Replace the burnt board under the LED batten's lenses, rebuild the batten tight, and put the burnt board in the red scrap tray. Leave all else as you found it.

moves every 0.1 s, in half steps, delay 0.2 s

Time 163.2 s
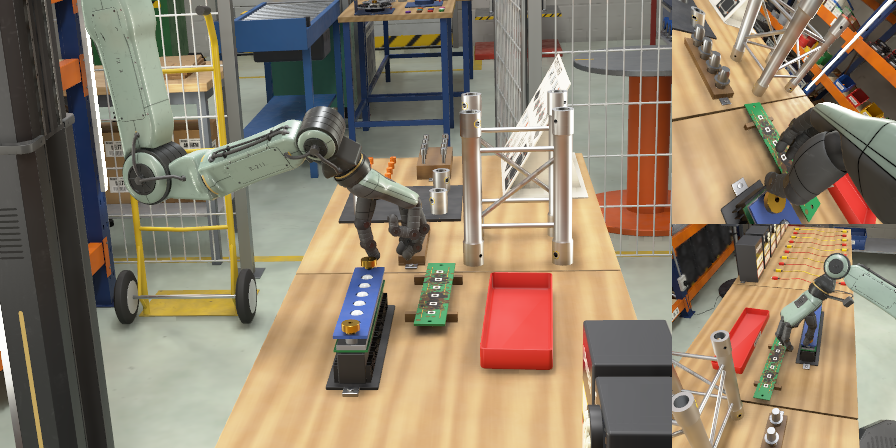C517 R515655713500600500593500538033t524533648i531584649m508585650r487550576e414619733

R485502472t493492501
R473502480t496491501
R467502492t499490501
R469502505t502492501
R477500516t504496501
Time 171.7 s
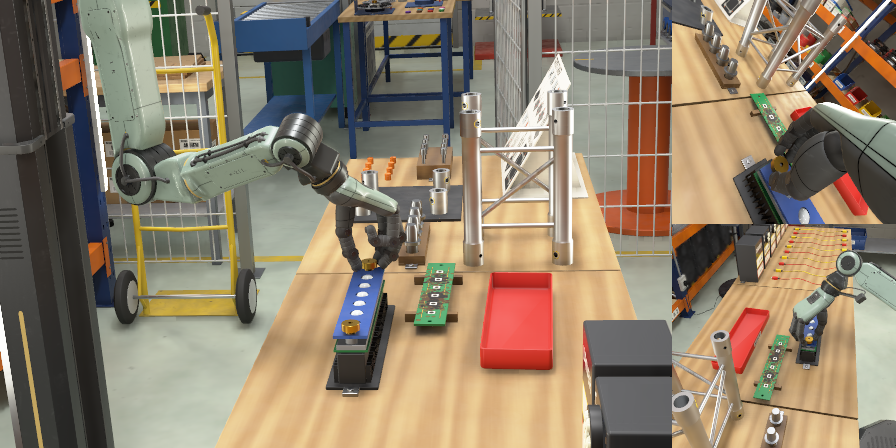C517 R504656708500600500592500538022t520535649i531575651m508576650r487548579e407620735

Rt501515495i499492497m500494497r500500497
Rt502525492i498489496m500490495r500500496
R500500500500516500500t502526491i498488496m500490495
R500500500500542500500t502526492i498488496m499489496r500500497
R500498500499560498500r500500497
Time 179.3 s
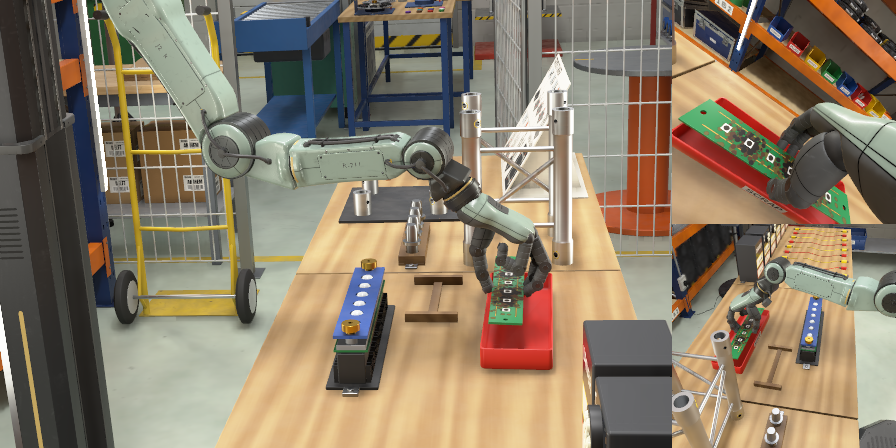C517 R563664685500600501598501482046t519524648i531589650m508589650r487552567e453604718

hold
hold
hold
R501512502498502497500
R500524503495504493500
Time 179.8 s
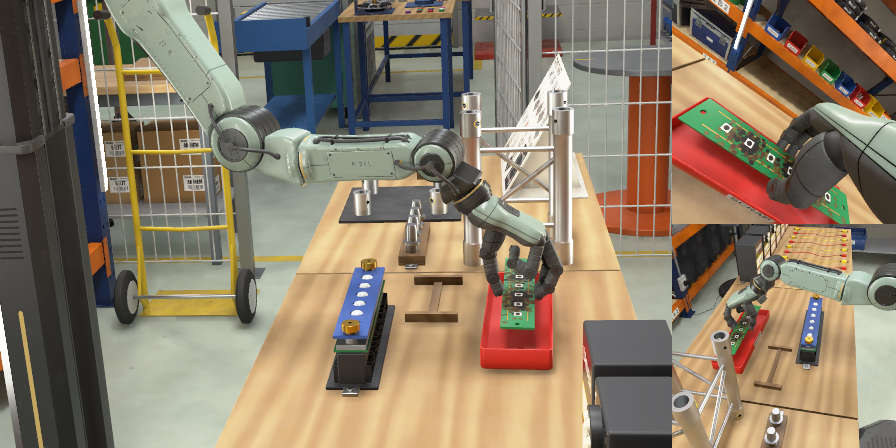C517 R565664684500600500598500482046t519524648i531589650m508589650r487552567e455603717

R498528504495502493500
R500524503
R498524501499500498500
R499522498
R499512498
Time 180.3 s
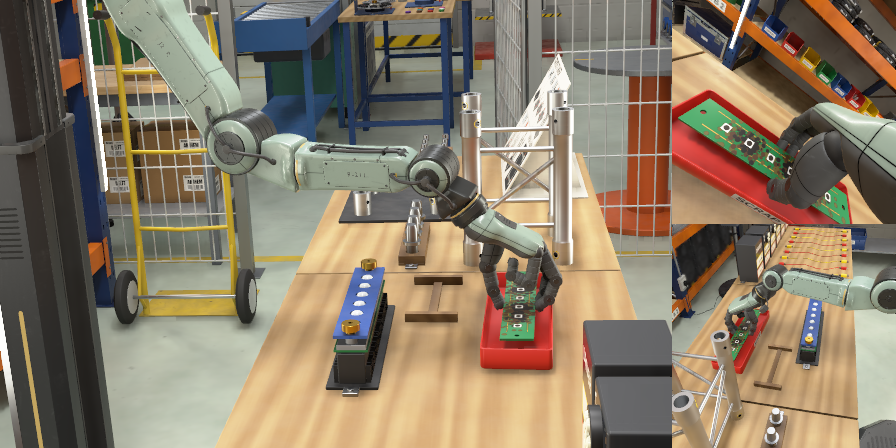C517 R565671684504600498598495481046t519524648i531589650m508589650r487552567e453604718

R500502500
hold
hold
R500502500t501514498i499493499m500493498
Rt500501500i500499500m500499500
Rt500499500i500501500m500501500
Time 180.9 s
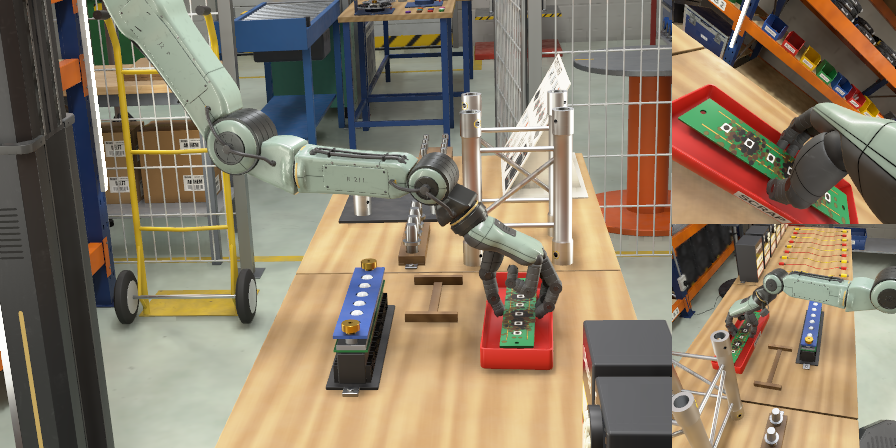C517 R565672684505600498598495481046t519524648i531589650m508589650r487552567e453604718

Ri500501500m500501500
R500500500t500501500i500501500m500502500
R500494500t500500499i500502500
R500472500t500496500i500504500m500506500
R500446500m500504500r500498504
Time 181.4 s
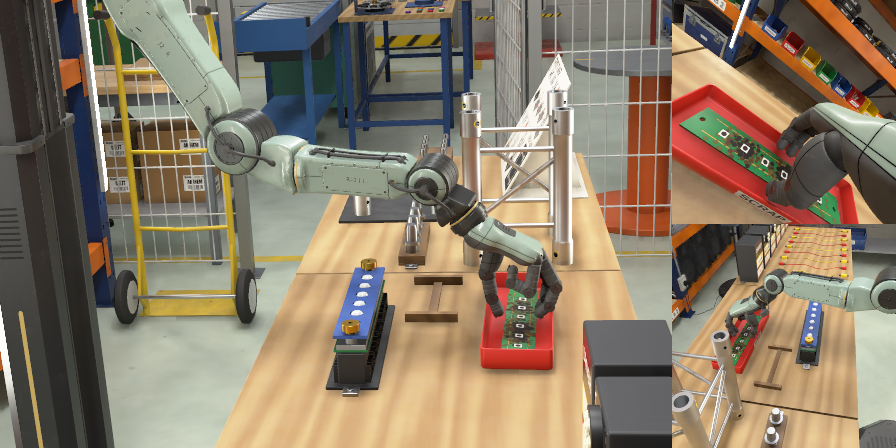C517 R565672684505600498598495481049t519522649i531590650m508590650r487552567e453604718

R498428501r500499506
R493422500r500499506
R480422502r500499507
R463428504
R444442508r500498505
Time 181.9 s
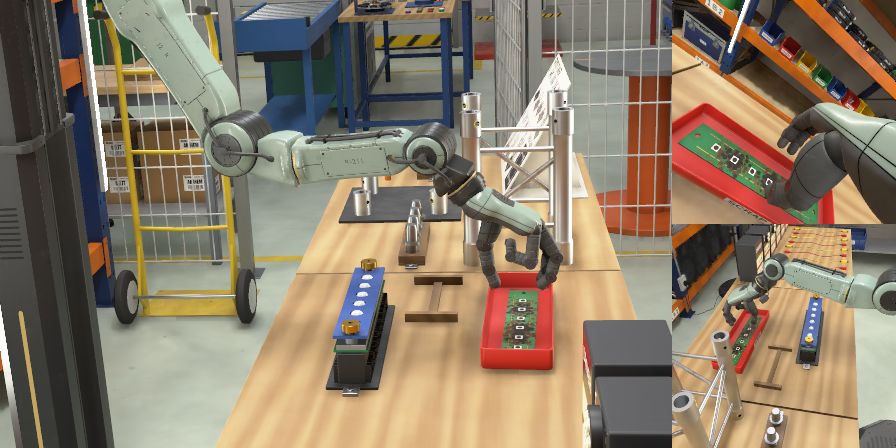C517 R564656684505600497598495481057t519518648i531594650m508595650r487550574e450606719

R429456511
R418466512
R417470510
R425476509
R440482508
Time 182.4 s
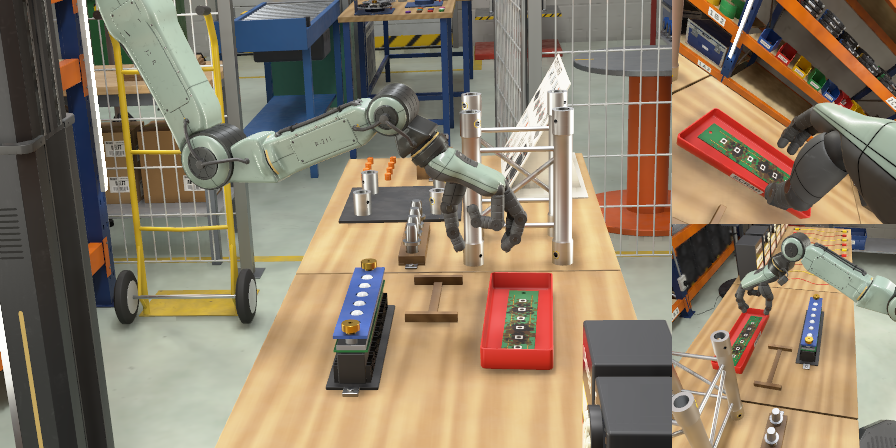C517 R546642686505600497598494481057t519518648i531594650m508595650r487548580e436613723

R465492505
R490498503
hold
hold
hold
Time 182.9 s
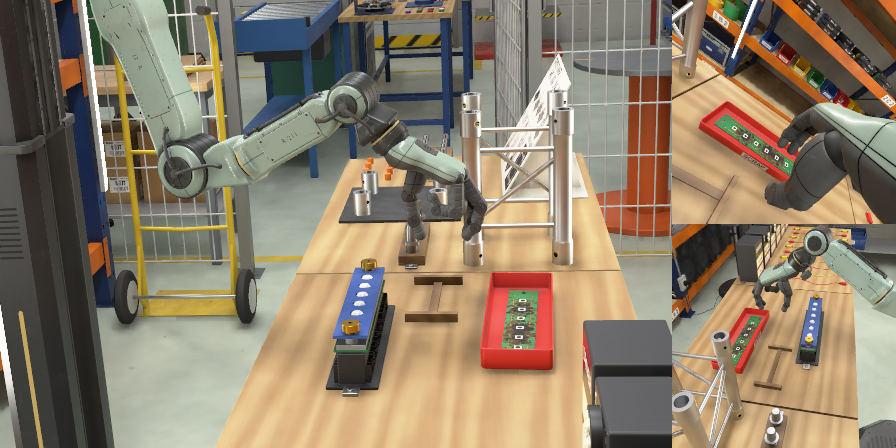C517 R535638688505600497598495481058t519518648i531594650m508595650r487548580e430615725

hold
hold
hold
hold
hold
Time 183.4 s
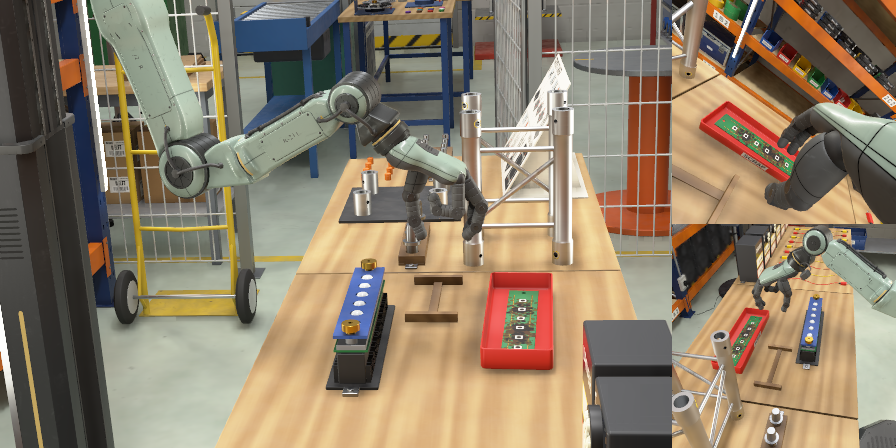C517 R535638688504600498598495481058t519518648i531594650m508595650r487548580e430615725

hold
hold
hold
hold
hold
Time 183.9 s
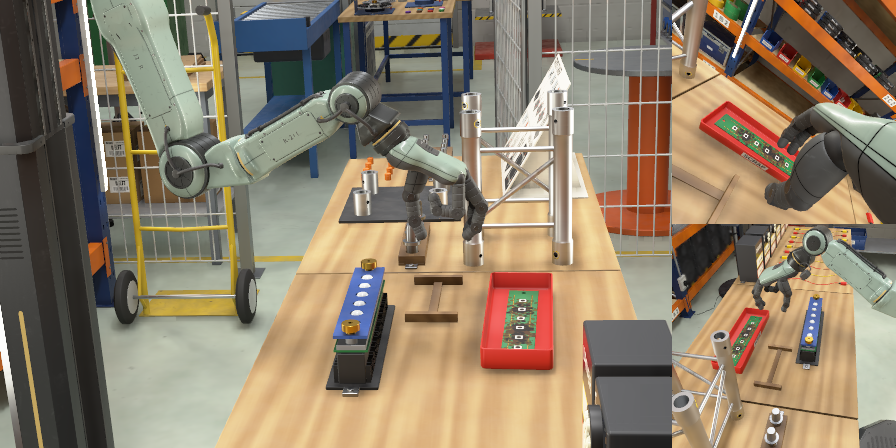C517 R535638688504600498598495481058t519518648i531594650m508595650r487548580e431615725

hold
hold
hold
hold
hold
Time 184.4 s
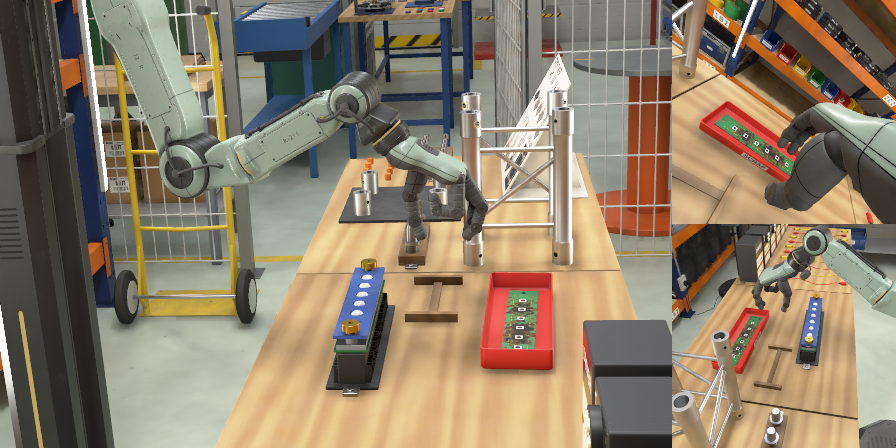C517 R535638688504600498598495481058t519518648i531594650m508595650r487548580e431615725

done
